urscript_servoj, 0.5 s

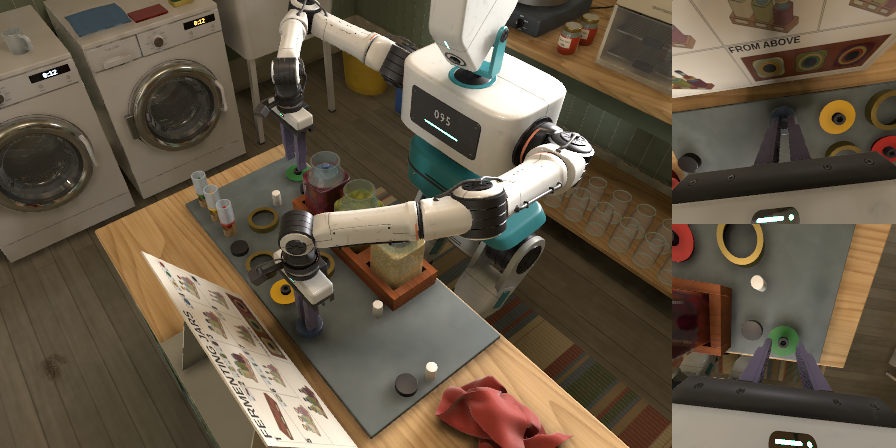R joints 125 72 -116 126 -77 90 -128, 348 -307 945, 0 0 -100, 0 -100 0, 45. L joints 105 10 -115 53 -65 83 -142, 596 108 922, 0 0 -100, 0 -100 0, 14. Torso joints 314. Base. Camera 887 640 1824, -40 -57 -72, -80 60 -3
servoj([2.1854, 1.2595, -2.0186, 2.2036, -1.3424, 1.5786, -2.2360]) # right
rq_move(166) # right
servoj([1.8349, 0.1744, -1.9990, 0.9211, -1.1296, 1.4407, -2.4777]) # left
rq_move(227) # left
set_torso([0.314])
set_base([0.000, 0.000, 0.0000])

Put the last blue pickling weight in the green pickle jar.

servoj([1.9808, 0.1825, -1.9286, 0.9666, -1.0842, 1.5862, -2.4243]) # left
rq_move(255) # left
set_base([0.000, 0.000, 0.0001])
